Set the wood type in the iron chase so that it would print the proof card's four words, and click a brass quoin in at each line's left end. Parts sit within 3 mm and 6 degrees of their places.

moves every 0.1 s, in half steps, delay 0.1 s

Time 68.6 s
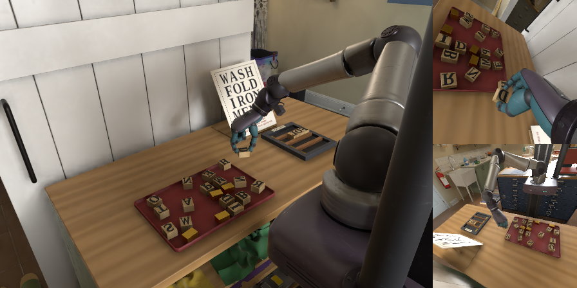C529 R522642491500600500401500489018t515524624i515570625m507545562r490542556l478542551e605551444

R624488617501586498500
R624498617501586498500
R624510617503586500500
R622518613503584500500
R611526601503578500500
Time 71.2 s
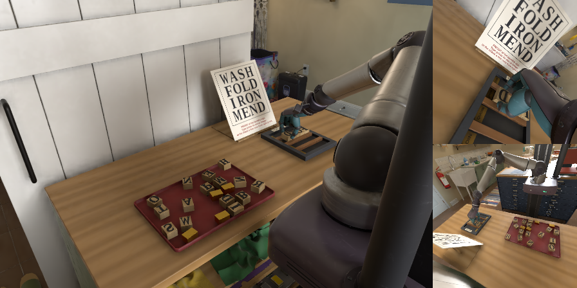C529 R565651532494599508440490579018t514525624i515570625m507545562r489543556l478542550e615553439

R496508505484500487500
R498508506
R503506505494502495500
R508502506t501510498i501490498
Rt500504500i500497500
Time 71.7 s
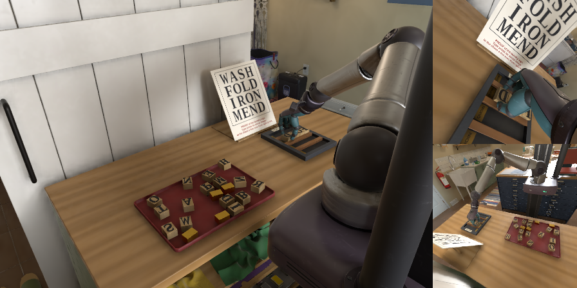C529 R565653532500600500440500580018t515524624i515570625m507545562r489543556l478542550e608551443

Rt500499500i500501500
Rt499498500i500504500
Rt499498500
R501500498
hold
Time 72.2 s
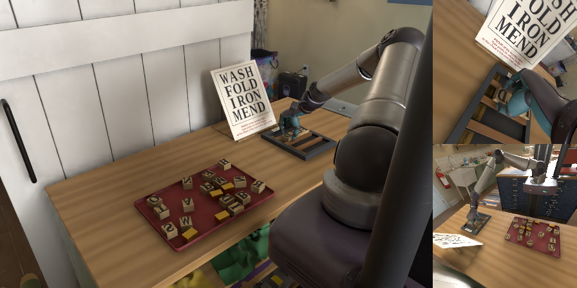C529 R566653533500600499440500580022t515522624i515573625m507545562r489543556l478542550e608552443

Rt500499499i500502500
hold
Ri500502500
hold
Ri500503501
hold
Ri499503501
hold
R500494497
R500486497
R500472497i500502500
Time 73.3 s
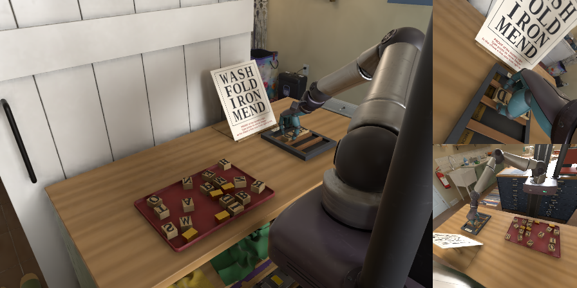C529 R566653533500600500440500580024t514521623i515575625m507545562r489543556l478542550e608552443

R500456497t500499501i500499500m500499504r500500503l500499503
R490452487t500498501m500498507r500499504
R474456466500502500500m500499508r500498507l501498506
R448462434500506500500m500500507l501499503
R423464401500510500500i501500500m500500505r500500504l501498503
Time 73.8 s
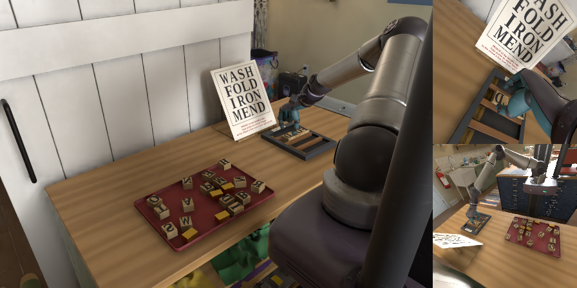C529 R564646530500600500440500580025t514519624i514575626m507543570r490541561l478540555e607546441

R405468379500512500500r500500502l501499503
R397476367500514500500r500500502
R395486363500514500500
R394494362500514500500r500500502l500500501
R395500360500514500500
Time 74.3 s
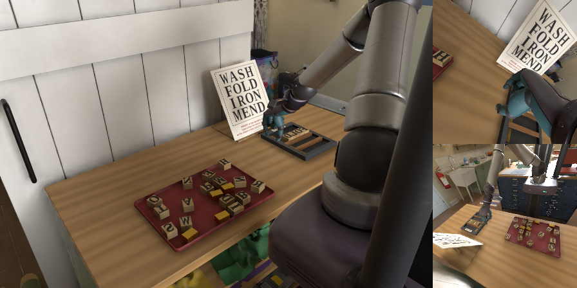C529 R544641506500600500448500585026t514519624i515575626m507543574r490541565l479539559e592525434

R396502361500514500500
R395502363500514500500
R395502363500514500500
R395502363500514500500
R397502364501514498500
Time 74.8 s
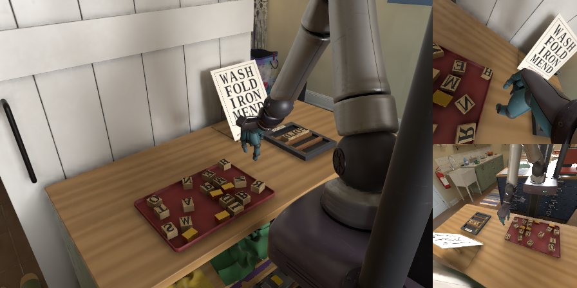C529 R524641481499600500456500590026t514519624i515575626m507543574r490541566l479539559e562511425

R397502364501514498500
R394502364501514498500
R395504363498514499500
R394506364500514500500
R394512364500514500500e402510392
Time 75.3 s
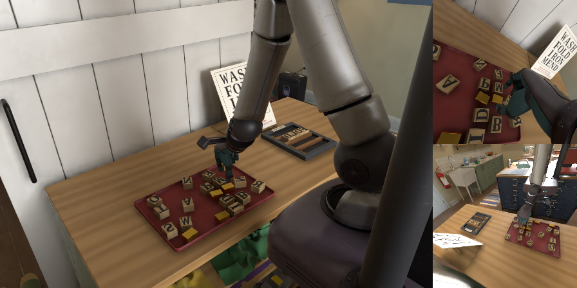C529 R500642451500600500466500594026t514519624i515575626m507543574r490541566l479539559e533507406

R395522363500514500500e412520405
R402530371498512499500
R414536384498512499500
R432534406498510499500
R450528428500508500500
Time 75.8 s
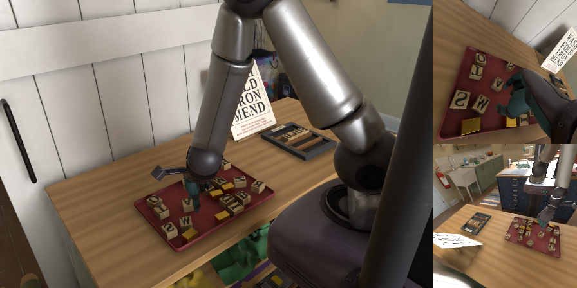C529 R481647427500600500474500597026t514519624i515575626m507543574r490541566l479539559e515511388

R468518453
hold
hold
R500500497
hold
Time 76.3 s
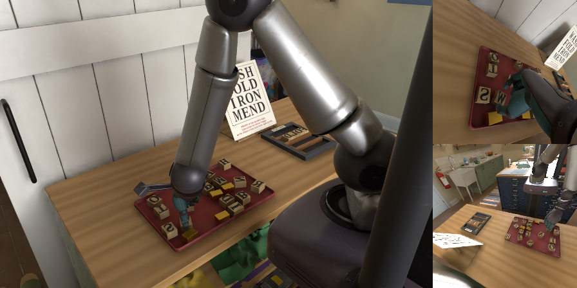C529 R474651417500600501477500597026t514519624i515575626m507543574r490541566l479539559e510515384

hold
hold
hold
hold
R504498501
R505498504
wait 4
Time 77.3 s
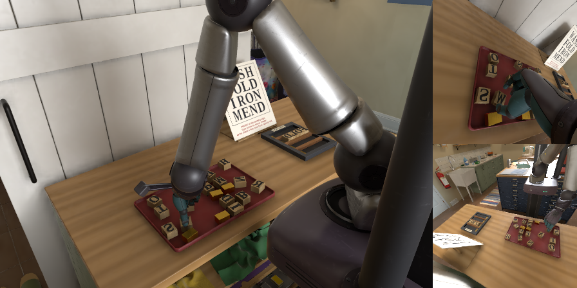C529 R474651418500600500477500597026t514519624i515575626m507543574r490541566l479539559e510515384

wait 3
R501508498
R501516498
R501522498
R501520498t501505500i500495500
R501516498
R503510497i500495500
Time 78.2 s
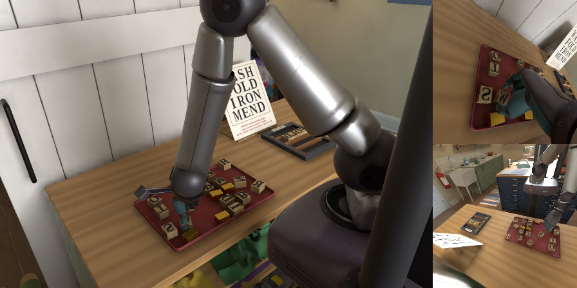C529 R473653418500600500477500597025t514519624i515575626m507543574r490541566l479539559e507518385

Rt500504500i500495500
R504502498i500495499r500500499
Rt501509498i501490497m500500498r500500497l500501498
R503498500t501514497i502486496m500500497l501500497
R503490500m500500497r500500497l501501497
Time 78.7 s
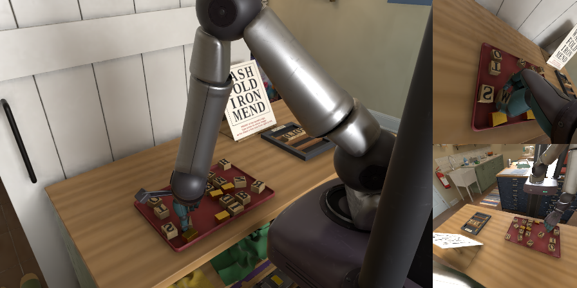C529 R473655417500600500477500597019t515523624i515570625m507543573r490541565l478539559e506519385

R503476500t501514497i502486497m500500497r500500497l501501497
R503456500m500500497
R503442500m500500497r500500497l500500498
R503452500m500500497l500500498
Rm500500497r500501497l500500498
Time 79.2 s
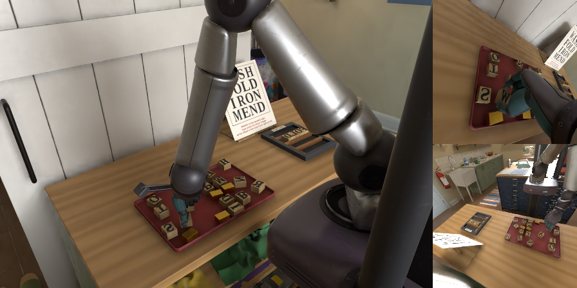C529 R473650417500600500477500597018t515523624i516569625m507543568r490541561l479540555e510515384

hold
Ri501487497m500500497r500501497l500501498
hold
hold
R519488524t501514497m500501499r500501499l500501499
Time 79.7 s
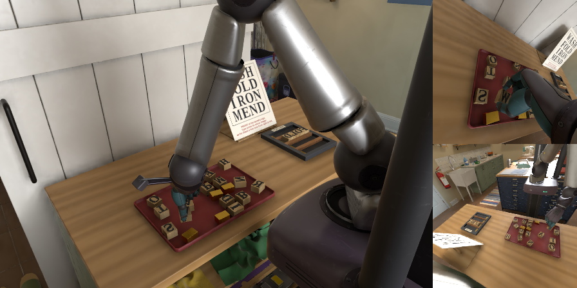C529 R473646417500600500477500597018t515523624i516569625m507544564r490542557l478541551e513512384

R538480549500498500500
R564468583500494500500
R581464607500490500500
R594468623500490500500
R598476629500490500500
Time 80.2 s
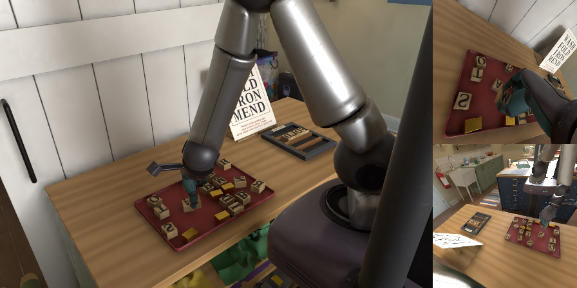C529 R481642428500600501474500597018t515523624i515569625m507544563r490542556l478542551e520509388

R602486632500490500500
R604494632500488500500
R604496632500488500500
R603498633500488500500
R603498633500488500500
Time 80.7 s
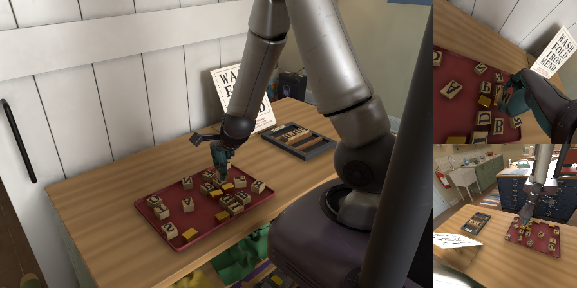C529 R499639453500600500468500595018t515523624i515569625m507544563r490542556l478542551e533506403

R602498635500488500500
R602498635500488500500
R603498636502488501500
R605500634502490501500
R605498634502490501500
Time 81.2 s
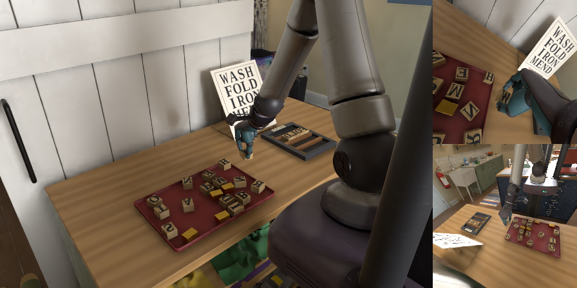C529 R519640480501600500460501592018t515523624i515569625m507544563r490542556l478542551e556510422

R605498634503490500500
R602498635503490500500
R602498635501490498500
R602498635500488500500e603582545
R603500633500488500500
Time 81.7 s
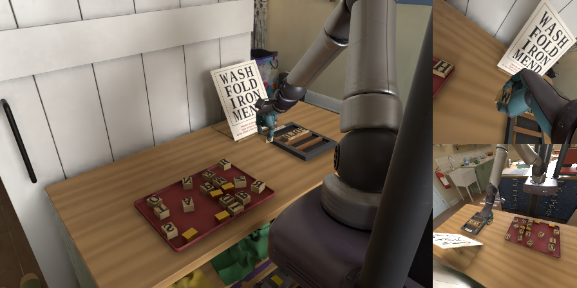C529 R542640511501600500452500588018t515523624i515569625m507544563r490542556l478542551e582522434

R602504632502488501500
R600512631502490501500
R597520628503490500500
R589526616503492500500
R577528602503492500500
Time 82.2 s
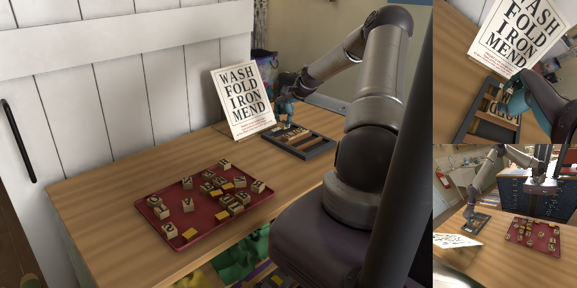C529 R562641538501600500445501584018t515523624i515569625m507544563r490542556l478542551e597543444

R561526578503494500500
R543518555
R524510530
hold
hold
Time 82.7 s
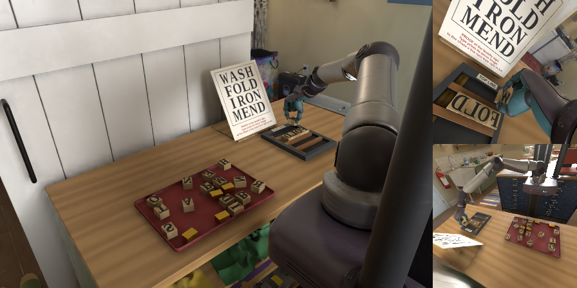C529 R574647555501600501442500581018t515523624i515569625m507544563r490542556l478542551e598562451

hold
hold
R500498497500498500500
hold
hold
hold
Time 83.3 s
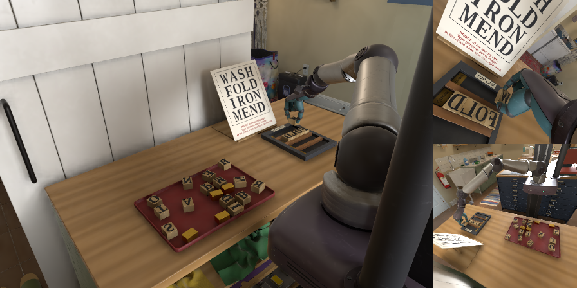C529 R575647555501600501441500581018t515523624i515569625m507544563r490542556l478542551e598563452

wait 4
R498496496
R495496496
hold
R498498496
hold
hold
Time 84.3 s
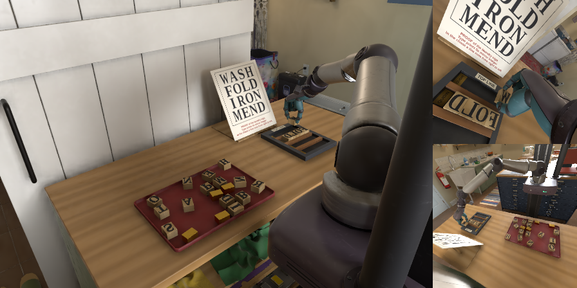C529 R574647555501600501441500581018t515523624i515569625m507544563r490542556l478542551e598563452

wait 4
R497502497494500495500
R497510497486498491500
R494518498485498490500
R496522499488498490500
R498518499
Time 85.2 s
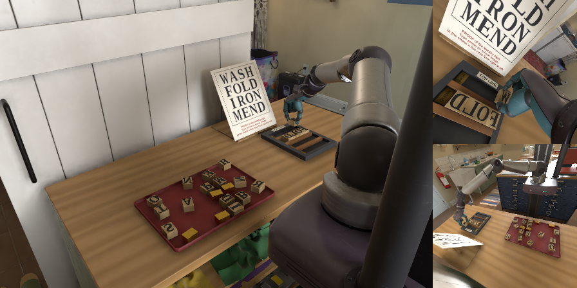C529 R574648555504600496441506580018t515523624i515569625m507544563r490542556l478542551e594565454

R500512500
R497506500
R496502502
R498502499508500506500
R501504496514500511500
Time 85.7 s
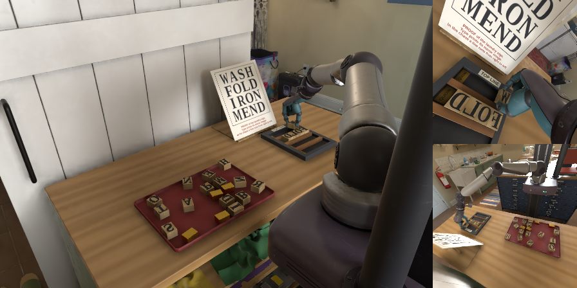C529 R574651555507599493440510580018t515523624i515569625m507544563r490542556l478542551e591568455

R504506493516500513500
R505508494512500507500
R505506497
R507504501503500503500t501511498i501491498
Rt500504499i500497499
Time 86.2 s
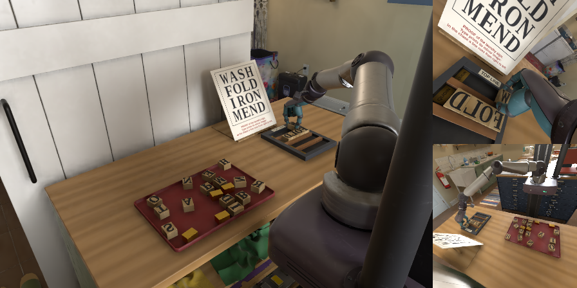C529 R574653555502600500440501580019t515523624i515569625m507544563r490542556l478542551e597567453

Rt500499500i500501500
Rt500497500i500503500
R501498498t500497500i500503500
hold
Rt500498500
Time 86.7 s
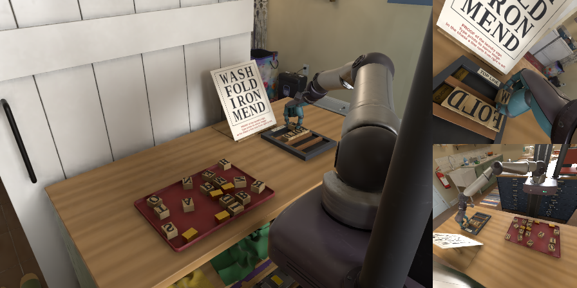C529 R575653555501600501440500580022t515521624i515572625m507544563r490542556l478542551e597568453

Rt499497500
hold
hold
Rt499496500
hold
R501490496
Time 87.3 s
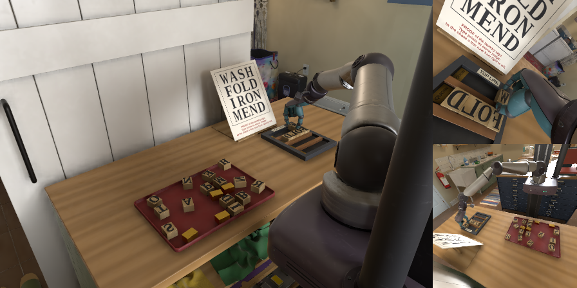C529 R575653556501600501440500580023t516520624i515573625m507544563r490542556l478542551e597568453

R501478496t499495500
R501462496t499495501
R498454493500498500500
R481454476500486500500t500501500i500501500m500499504r500498502l500499501
R461462453500470500500t500504500m500499507r500498506l501498505
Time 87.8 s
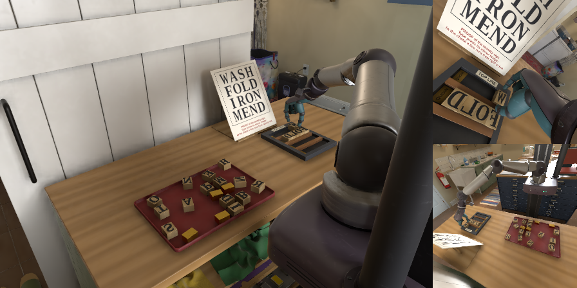C529 R575649555501600501440500580028t515515625i515573625m507544563r490542556l478542551e598565452

R435464421500450500500m500499508l501498504
R416464398500434500500t500501500i500502500m499500506l501499506
R401470381500422500500m499500504r500500502
R395478373499416502500m500500503r500500502l500499504
R393488372499414502500r500500502l500500502
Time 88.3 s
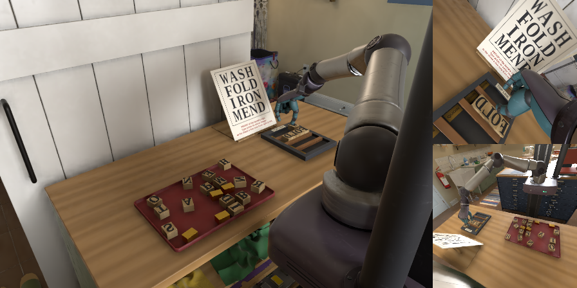C529 R564642543501600501420500560025t515519625i515574625m506543572r490540562l479540556e602555447

R392494370499414502500r500500502e507494495
R392500370497414500500r500500502
R392502370497414500500r500500502
R392504370497414500500
R392504370499414502500
